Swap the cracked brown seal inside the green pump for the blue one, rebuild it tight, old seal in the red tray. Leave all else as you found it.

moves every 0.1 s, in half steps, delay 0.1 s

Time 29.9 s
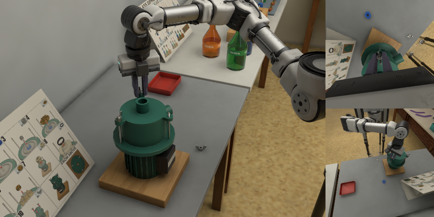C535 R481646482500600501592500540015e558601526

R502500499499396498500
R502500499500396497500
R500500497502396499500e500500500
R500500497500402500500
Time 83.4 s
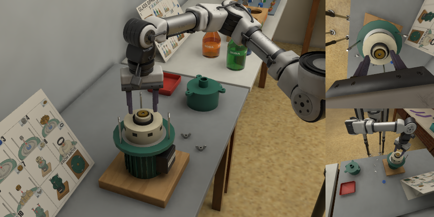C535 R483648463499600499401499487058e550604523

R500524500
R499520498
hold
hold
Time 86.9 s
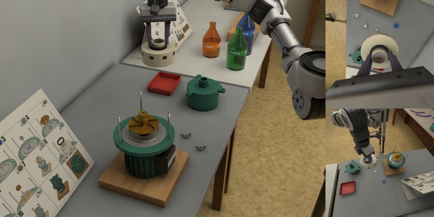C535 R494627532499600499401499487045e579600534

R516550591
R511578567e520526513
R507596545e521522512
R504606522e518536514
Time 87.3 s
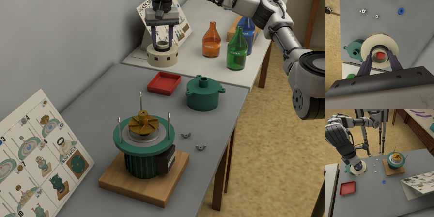C535 R497640550499600499401499487045e583606537

R502610506500500500500e516550515
R502612499e508552514
R502610499
R500610497
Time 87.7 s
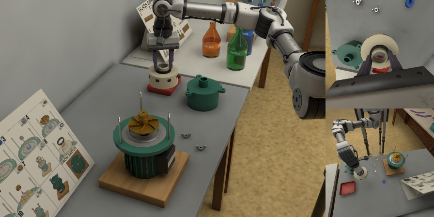C535 R498664552499600499401499487045e587615540

R499608498
R499598498
R500582497
R502558499
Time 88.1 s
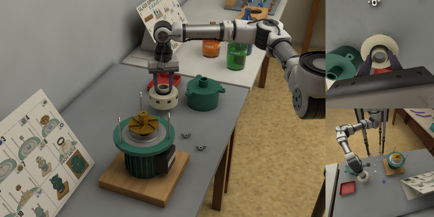C535 R498687552499600499401499487045e588626541

R502538499
R500524500
R500520500
R500512500
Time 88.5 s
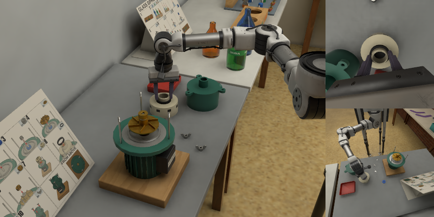C535 R498695552499600499401499488045e588631542

hold
hold
R500504500
R500500500499500498513
hold
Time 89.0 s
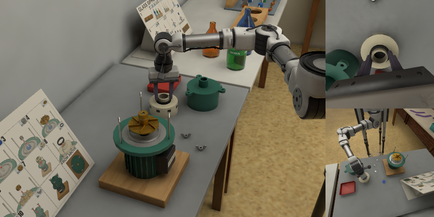C535 R498695552499600499401499488045e588631542

hold
hold
hold
hold
R500482500
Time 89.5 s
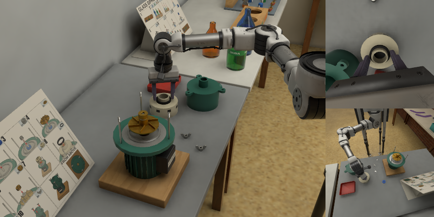C535 R498695552499600499401499488058e588631542

R500462500500504500500
R500444500501530502500
R501434502501560502488
R501428502500576500500
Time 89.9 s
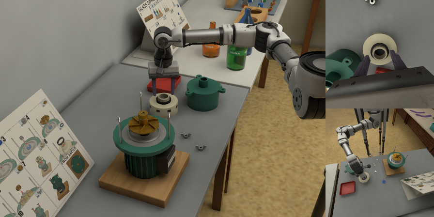C535 R498688551499600499400499496058e588628541

R498428501500582500500
R498430501500584500500
R501430502500586500500
R500430500500586500500
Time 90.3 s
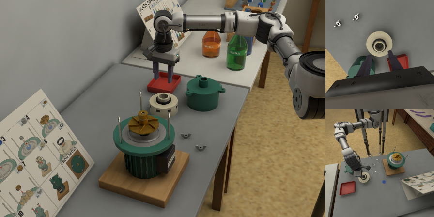C535 R498673552499600500415499553046e588619541

R499430498500584500500
R499432496500584500500
R498434491500584500500
R496438481500584500500
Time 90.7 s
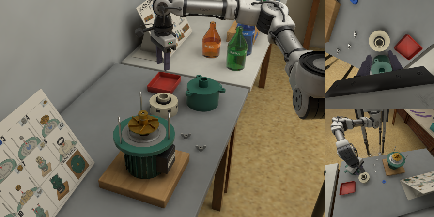C535 R498658551499600500462499593046e587609538

R496444471500584500500
R494450459500584500500
R491456444500584500500
R488466424500580500500e486476488
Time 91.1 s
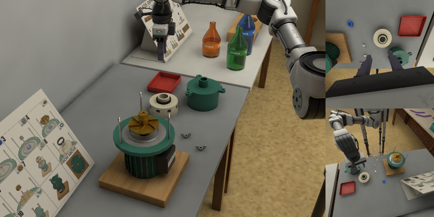C535 R497645545499600501523499597046e586600535

R486478408500576500500e483486490
R483490398500568500500e478496494
R481496394500562500500e471500494
R482500393500560500500e466496491
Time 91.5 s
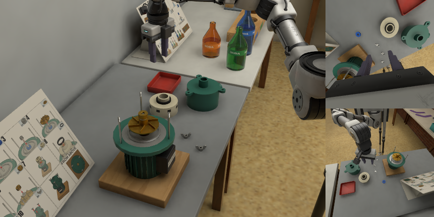C535 R494640526500600501571499570046e583595533

R482500393500558500500e460502490
R481500392500558500500e456502488
R481500392498558501500e448508487
R482500393498558501500e448498481
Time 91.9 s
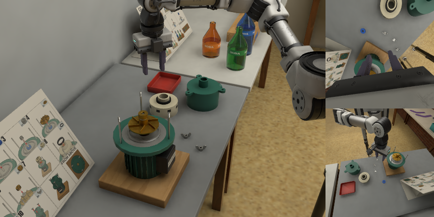C535 R490640503501600501594499534046e574595531

R482500393500558500500e445498477
R482498393500558500500e441498472
R482502393498558501500e445490467
R485506401498554501500e445496467
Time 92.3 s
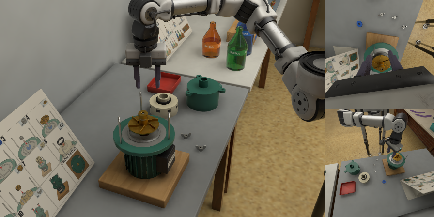C535 R486640480501600501600499492046e562595526

R488514414500546500500e448510474
R490526447500530500500e461518484
R494532479
R500522497
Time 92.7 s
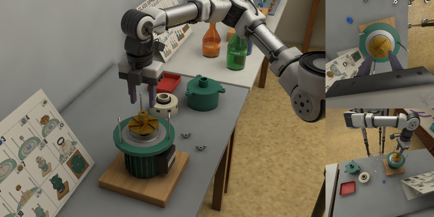C535 R483643463501600501592499460046e552596520

hold
hold
hold
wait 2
R498500501
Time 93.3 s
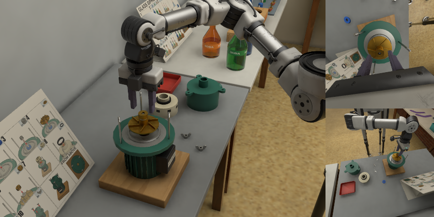C535 R483646463501600500591499459046e551597520

hold
hold
hold
R500512500
R500524500
